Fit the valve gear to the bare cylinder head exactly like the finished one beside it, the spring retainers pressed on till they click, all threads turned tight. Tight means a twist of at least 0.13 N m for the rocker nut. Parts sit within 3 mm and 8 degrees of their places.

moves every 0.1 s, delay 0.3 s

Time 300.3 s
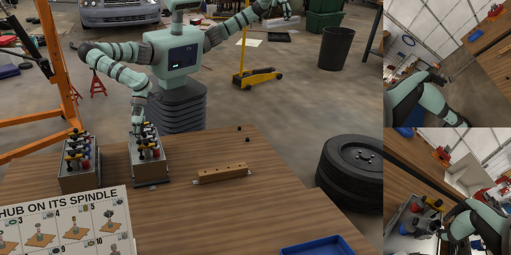C532 R448661493500600500481500402011t512522605i513557605m505536562e391596555 L602573613500600500443500582081t513510603i518411604m503410605e596577689

R510498517t507505500
R491499516
R476498509t501501500
R478499496
R490499485i499495499
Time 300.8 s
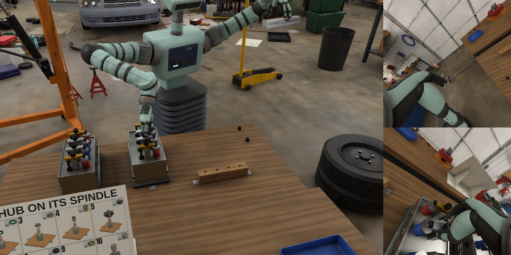C532 R455661497500600500481500402012t513522605i513557605m505536562e395596552 L603574612500600500443500582081t513510603i518411604m503410605e596577688

R509499485
R523499493i500499500
R521498507
R510498517
R490498516t502503499
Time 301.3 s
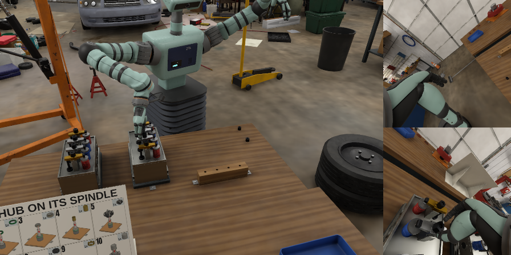C532 R451661493500600501481501402015t508519605i512556605m505536562e392596553 L602573613500600500443501582081t513510603i518411604m503410605e596577689

R476498509
R478499496
R490499485t500499500
R509499485
R524499493e521498486
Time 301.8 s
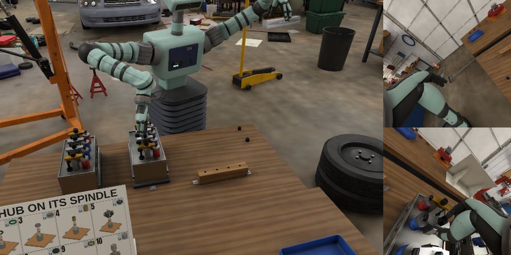C532 R450661497500600500481500402012t513523604i513559606m505536562e391596555 L603574612500600500443500582081t513510603i518411604m503410605e596577689

R522498507
R510498517t506506500
R490498517t502503500
R475498509t500501500
R477499496
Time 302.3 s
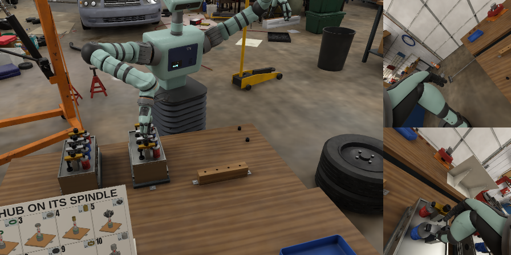C532 R455661495500600500481500402013t512520605i513556605m505536562e396596552 L603574612500600500443500582081t513510603i518411604m503410605e596577688

R490499485
R510499485
R524499493500500500500
R521498507
R509498517t506506500
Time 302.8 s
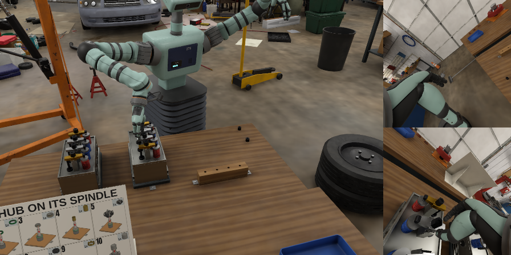C532 R448661493500600500481500402011t513522605i513557606m505536562e391596555 L602573613500600500443501582081t513510603i518411604m503410605e596577689

R490498517
R476498510t501501500
R481499500
R492499494i499494499
R500499494
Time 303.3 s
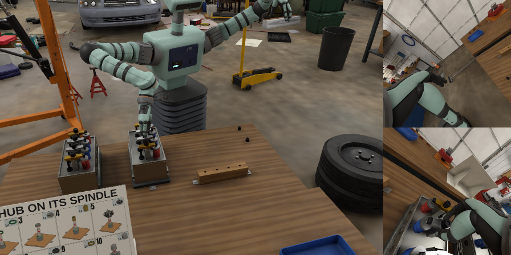C532 R453661497500600500482500402013t513523605i514561606m505536562e393596553 L603574612500600500443500582081t513510603i518411604m503410605e596577688

Ri500499500
hold
hold
hold
hold
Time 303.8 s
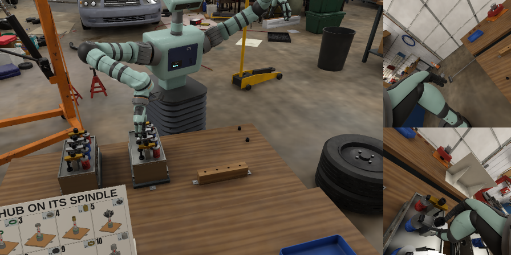C532 R449662495500600500481500402011t513523605i513556605m505536562e391596555 L602574612500600500443500582081t513510603i518411604m503410605e596577688

R498498501
hold
hold
hold
hold
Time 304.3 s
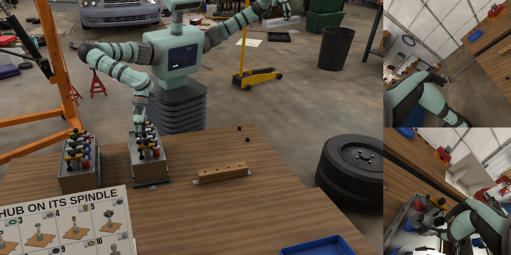C532 R449661495500600500481500402011t513522605i513556606m505536562e391596555 L602573613500600500443500582081t513510603i518411604m503410605e596577688

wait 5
R500499501
hold
hold
hold
R505498501i500501500
R510497500500501500500
R508497500500509500500
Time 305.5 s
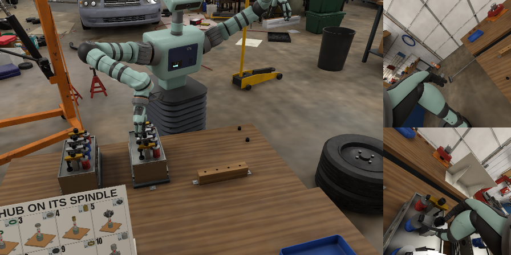C532 R449662495500600500481500402011t513522605i513556606m505536562e391596555 L602573613500600500443500582081t513510603i518411604m503410605e596577688

R503498501500518500500
R500499501500520500500
R499499501500518500500
R500498501500511500500
R500498501
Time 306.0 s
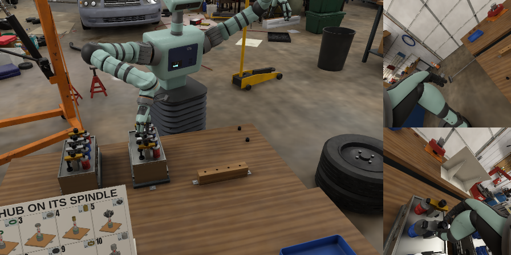C532 R452661495500600500464500407011t513522605i513557606m505536562e395596552 L602574612500600500443500582081t513510603i518411604m503410605e596577688

hold
Rt500503500i500497500
Rt499505500i500494500
Rt499505500
Rt499505500i500494500
Rt500501499i500497499
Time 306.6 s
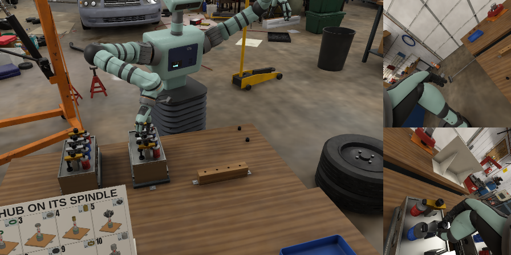C532 R452661495500600500452500412010t513524605i513556606m505536562e399596549 L602573613500600500443500582081t513510603i518411604m503410605e596577688

Rt501508497i501490497m500500499
Rt502516494i503483493m500500497
Rt502520492i504479491
Rm500500497
Rm500500497
Rt502519493
Rm500500497
hold
R500498502499501500500
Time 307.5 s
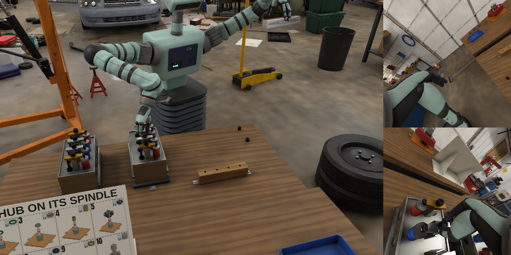C532 R452661495500600500452500412003t513528604i513551605m505537558e399596549 L602573612500600500443500582081t513510603i518411604m503410605e596577688

R499498501500507500500m500500498
R499498501500514500500
R499498501500517500500
R499498501500518500500m500501498e516497493
R499498501500518500500
R499498501500518500500
